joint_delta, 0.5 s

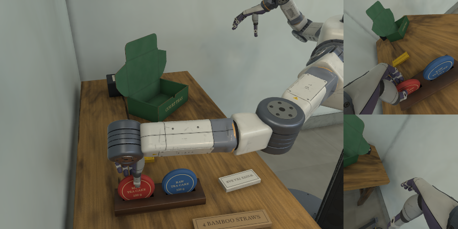R joints 66 56 -33 130 59 -103 52, 492 -250 278, 17 0 -99, 99 -1 17, 96, tips 15 -12 123, 21 106 124, 4 106 125, -13 107 122, -28 104 102. L joints 42 81 -34 44 116 -89 -87, 415 697 95, -1 0 -100, -69 72 1, 26, tips 15 -28 124, 21 -69 125, 4 -70 125, -12 -68 122, -28 -70 109. Torso joints 625. Base. Camera 42 1093 607, 47 -72 -51, -84 -55 0

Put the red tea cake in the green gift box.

Rt500500500i500500500m500500500r500500500l500500500 L489490500486505507483488t500496501i500509500m500509500r500509500l500509500 B500500500
